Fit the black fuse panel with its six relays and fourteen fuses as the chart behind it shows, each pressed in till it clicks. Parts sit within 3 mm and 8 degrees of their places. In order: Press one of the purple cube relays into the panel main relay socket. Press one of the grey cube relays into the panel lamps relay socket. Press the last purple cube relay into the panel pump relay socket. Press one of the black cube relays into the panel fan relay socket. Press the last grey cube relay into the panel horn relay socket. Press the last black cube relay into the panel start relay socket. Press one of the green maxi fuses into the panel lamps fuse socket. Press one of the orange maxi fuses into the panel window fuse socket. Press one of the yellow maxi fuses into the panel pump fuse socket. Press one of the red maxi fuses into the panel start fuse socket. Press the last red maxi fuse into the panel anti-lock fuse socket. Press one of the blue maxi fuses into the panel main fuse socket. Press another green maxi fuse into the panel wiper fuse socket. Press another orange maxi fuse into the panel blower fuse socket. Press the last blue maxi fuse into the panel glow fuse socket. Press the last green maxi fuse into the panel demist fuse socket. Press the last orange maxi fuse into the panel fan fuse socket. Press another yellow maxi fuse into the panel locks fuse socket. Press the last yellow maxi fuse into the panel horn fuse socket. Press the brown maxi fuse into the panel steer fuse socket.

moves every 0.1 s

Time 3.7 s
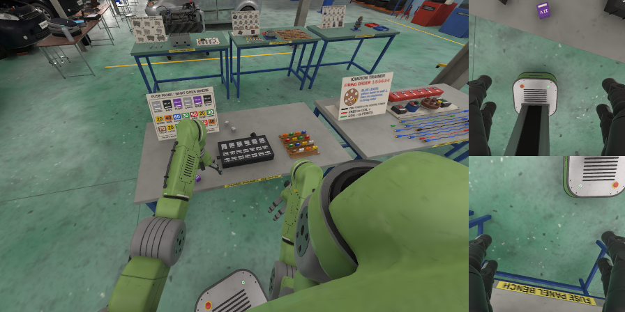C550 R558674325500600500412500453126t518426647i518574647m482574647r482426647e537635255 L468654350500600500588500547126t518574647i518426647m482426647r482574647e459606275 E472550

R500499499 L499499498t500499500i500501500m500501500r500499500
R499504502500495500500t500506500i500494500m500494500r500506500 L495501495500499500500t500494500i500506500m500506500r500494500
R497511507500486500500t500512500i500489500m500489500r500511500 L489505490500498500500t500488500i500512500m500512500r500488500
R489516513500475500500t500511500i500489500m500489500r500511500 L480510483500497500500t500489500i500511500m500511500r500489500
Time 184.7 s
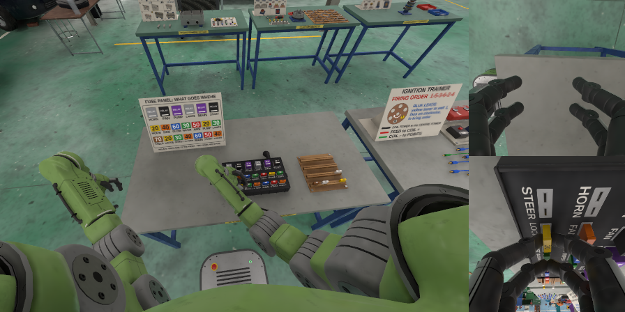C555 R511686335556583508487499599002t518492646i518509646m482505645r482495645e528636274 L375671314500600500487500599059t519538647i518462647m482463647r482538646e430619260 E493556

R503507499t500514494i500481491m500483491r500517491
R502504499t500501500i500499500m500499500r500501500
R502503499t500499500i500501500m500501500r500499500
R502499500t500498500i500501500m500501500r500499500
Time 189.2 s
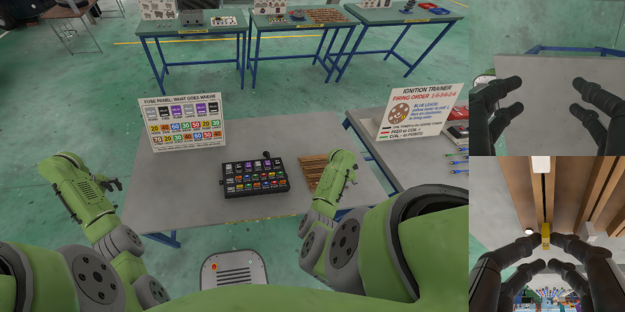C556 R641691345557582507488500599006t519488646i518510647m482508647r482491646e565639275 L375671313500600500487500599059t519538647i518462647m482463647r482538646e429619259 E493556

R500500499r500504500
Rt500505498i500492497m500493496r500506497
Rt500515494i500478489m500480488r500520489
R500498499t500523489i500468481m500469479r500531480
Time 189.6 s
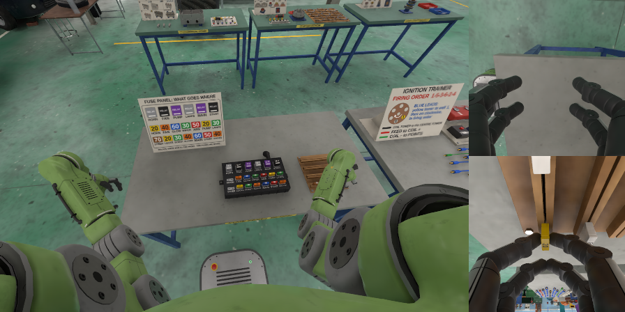C556 R641692345557582507488500599004t519489646i518508646m482505646r482494646e565639275 L375671313500600500487500599059t519538647i518462647m482463647r482538646e429619259 E493556

R500492499t500524487i500467478m500467477r500533478
R499484499i500467478
R497473499
R492466499
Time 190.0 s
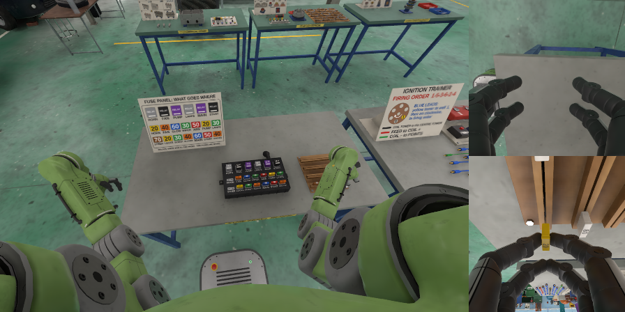C556 R641685345557582507488500599002t519490645i518508646m482504645r482494645e565638275 L375671313500600500487500599059t519538647i518462647m482463647r482538646e429619259 E493556

R478466499
R461473499
R450484499
R446493499
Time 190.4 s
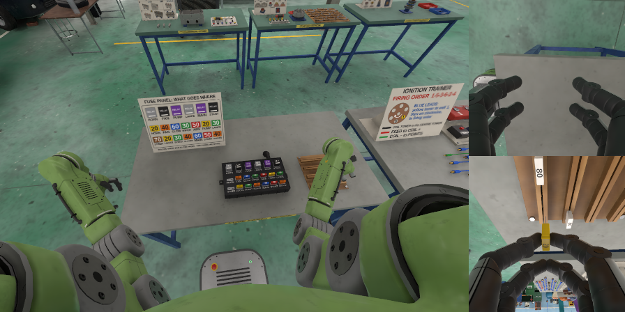C556 R626674345557582508488499599002t519490645i518508646m482504645r482494645e559639272 L375671313500600500487500599059t519538647i518462647m482463647r482538646e429619259 E493556

R444498499
R444500499
R445500499
R445501499
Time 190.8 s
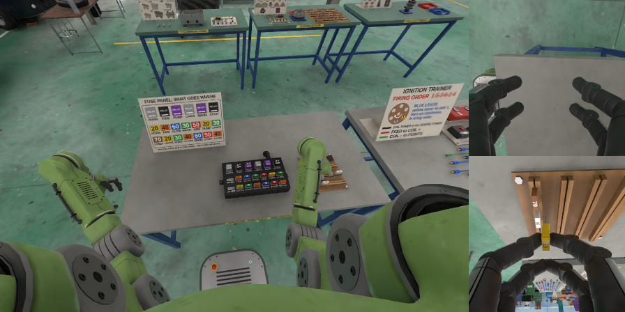C556 R603673345557582508488499599002t519490645i518508646m482504645r482494645e553640266 L375671313500600500487500599059t519538647i518462647m482463647r482538646e430619259 E493556

R445501499
R444501499
R444500499
R444500499
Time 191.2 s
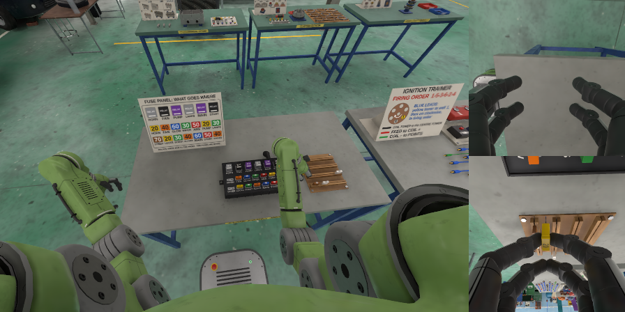C556 R582673345557582508488499599002t519490645i518508646m482504645r482494645e548640265 L375671313500600500487500599059t519538647i518462647m482463647r482538646e430619259 E493556

R445500499
R445500499
R445501499
R444501499
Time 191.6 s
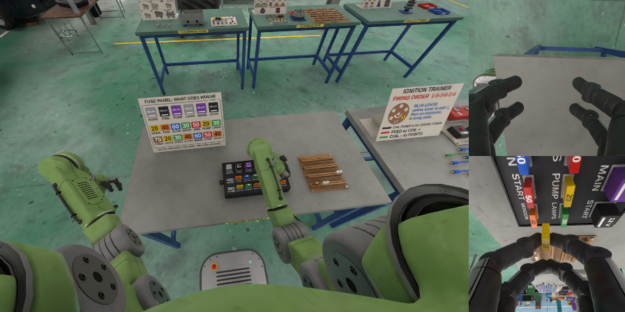C556 R556674345557581508488500599002t519490645i518508646m482504645r482494645e543638268 L375671313500600500487500599059t519538647i518462647m482463647r482538646e430619259 E493556

R444500499
R444500499
R444500499
R445499499
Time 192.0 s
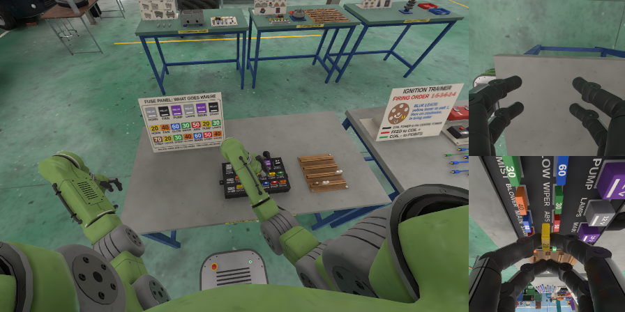C556 R532674345558581507488500599002t519490645i518508646m482504645r482494645e535635274 L375671313500600500487500599059t519538647i518462647m482463647r482538646e430619259 E493556

R445499499
R445500499
R448502499
R454505498
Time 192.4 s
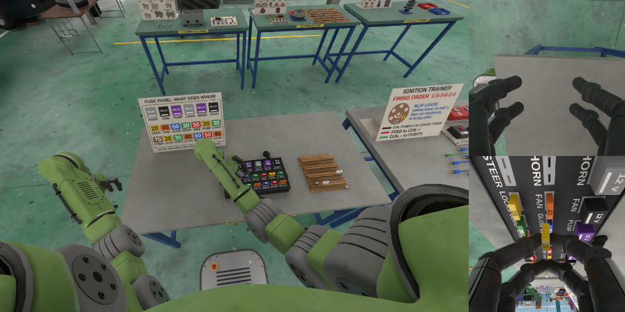C556 R509674345558581507488500599002t519490645i518508646m482504645r482494645e523629281 L375671313500600500487500599059t519538647i518462647m482463647r482538646e430619259 E493556

R467512498
R482517499
R493514499
R499507499
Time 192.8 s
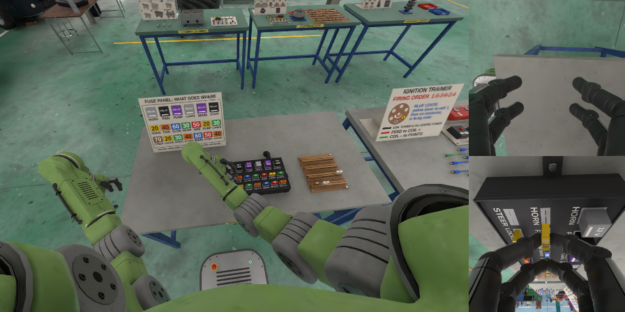C556 R500679344558581507488500599002t519490645i518508646m482504645r482494645e517629284 L376671313500600500487500599059t519538647i518462647m482463647r482538646e431619259 E493556

hold
R502500499
hold
hold
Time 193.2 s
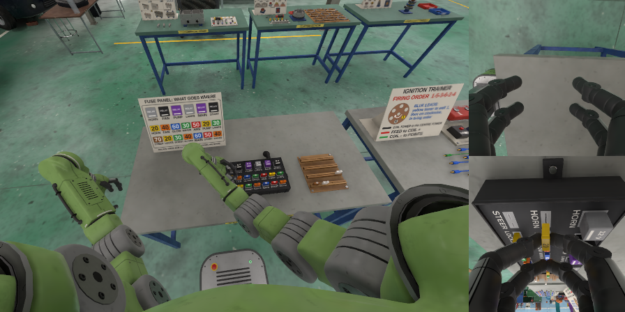C556 R499681344557582507488500599002t519490645i518508646m482504645r482494645e517630284 L375671313500600500487500599059t519538647i518462647m482463647r482538646e430619259 E493556

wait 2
R502499499
hold
R502499499
hold
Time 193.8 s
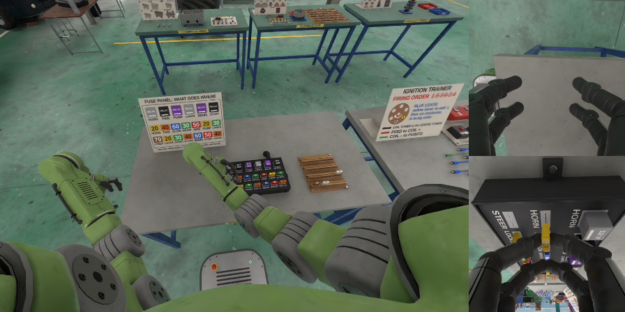C556 R500681344557582507488500599002t519490645i518508646m482504645r482494645e517630284 L375671313500600500487500599059t519538647i518462647m482463647r482538646e430619259 E493556

hold
R501500499500498500500
R502501499
R502506498500498500500
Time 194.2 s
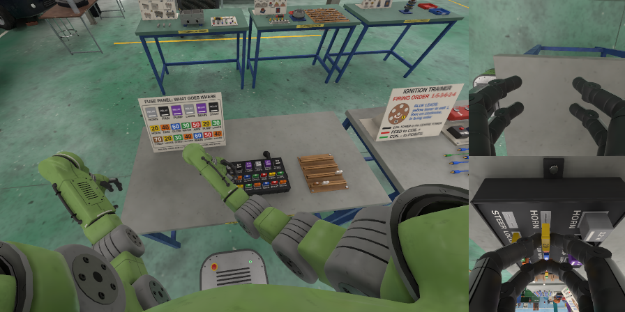C556 R500681344557582508486500599002t519490645i518508646m482504645r482494645e518630283 L375671313500600500487500599059t519538647i518462647m482463647r482538646e430619259 E493556

R501509499
R501507499
Ri500467480
hold
